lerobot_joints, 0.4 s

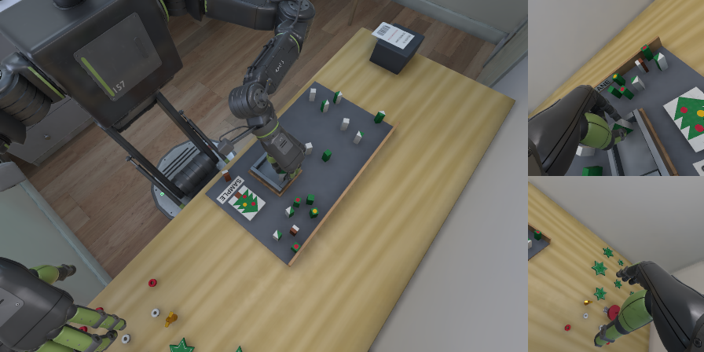R joints 90 64 -52 105 -104 97 -145, 479 -335 274, 0 0 -100, 100 0 0, 96, tips 15 -12 123, 21 106 124, 4 106 125, -13 107 122, -28 104 102. L joints 79 30 -81 107 46 -87 75, 519 74 62, 0 1 -100, -100 -2 0, 4, tips 15 -32 125, 16 -60 126, 6 -44 69, -10 -41 61, -21 -40 55. Torso joints 375. Base. Camera 673 -151 672, -28 28 -92, 77 64 -4
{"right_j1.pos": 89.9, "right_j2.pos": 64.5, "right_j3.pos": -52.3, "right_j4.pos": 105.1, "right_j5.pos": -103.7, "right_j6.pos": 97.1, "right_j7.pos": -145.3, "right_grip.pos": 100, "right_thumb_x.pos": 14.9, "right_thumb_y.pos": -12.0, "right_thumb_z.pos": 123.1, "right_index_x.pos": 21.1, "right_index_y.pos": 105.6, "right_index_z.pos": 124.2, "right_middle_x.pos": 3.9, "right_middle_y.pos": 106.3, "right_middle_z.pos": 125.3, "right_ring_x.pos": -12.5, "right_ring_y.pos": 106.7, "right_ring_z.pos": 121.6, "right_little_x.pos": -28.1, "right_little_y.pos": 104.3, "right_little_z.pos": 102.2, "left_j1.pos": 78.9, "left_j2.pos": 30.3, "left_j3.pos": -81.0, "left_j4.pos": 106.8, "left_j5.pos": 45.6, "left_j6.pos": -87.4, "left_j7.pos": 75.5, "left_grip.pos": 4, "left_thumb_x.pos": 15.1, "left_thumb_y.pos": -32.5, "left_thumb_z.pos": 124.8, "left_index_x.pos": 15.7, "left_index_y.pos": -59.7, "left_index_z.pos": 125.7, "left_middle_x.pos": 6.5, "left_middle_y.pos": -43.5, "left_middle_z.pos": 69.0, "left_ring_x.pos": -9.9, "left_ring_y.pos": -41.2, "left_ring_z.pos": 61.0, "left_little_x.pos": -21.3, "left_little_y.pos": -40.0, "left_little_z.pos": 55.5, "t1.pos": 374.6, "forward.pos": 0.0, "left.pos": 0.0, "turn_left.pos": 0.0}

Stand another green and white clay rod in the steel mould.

{"right_j1.pos": 89.9, "right_j2.pos": 64.5, "right_j3.pos": -52.3, "right_j4.pos": 105.1, "right_j5.pos": -103.8, "right_j6.pos": 97.1, "right_j7.pos": -145.3, "right_grip.pos": 100, "right_thumb_x.pos": 14.9, "right_thumb_y.pos": -12.0, "right_thumb_z.pos": 123.1, "right_index_x.pos": 21.1, "right_index_y.pos": 105.6, "right_index_z.pos": 124.3, "right_middle_x.pos": 3.9, "right_middle_y.pos": 106.3, "right_middle_z.pos": 125.3, "right_ring_x.pos": -12.6, "right_ring_y.pos": 106.7, "right_ring_z.pos": 121.6, "right_little_x.pos": -28.2, "right_little_y.pos": 104.3, "right_little_z.pos": 102.2, "left_j1.pos": 78.6, "left_j2.pos": 30.3, "left_j3.pos": -81.2, "left_j4.pos": 106.8, "left_j5.pos": 45.2, "left_j6.pos": -87.1, "left_j7.pos": 75.5, "left_grip.pos": 8, "left_thumb_x.pos": 15.2, "left_thumb_y.pos": -29.3, "left_thumb_z.pos": 124.8, "left_index_x.pos": 15.5, "left_index_y.pos": -63.1, "left_index_z.pos": 125.7, "left_middle_x.pos": 6.4, "left_middle_y.pos": -43.3, "left_middle_z.pos": 69.5, "left_ring_x.pos": -10.0, "left_ring_y.pos": -41.3, "left_ring_z.pos": 60.7, "left_little_x.pos": -21.0, "left_little_y.pos": -40.1, "left_little_z.pos": 55.6, "t1.pos": 374.6, "forward.pos": 0.0, "left.pos": 0.0, "turn_left.pos": 0.0}
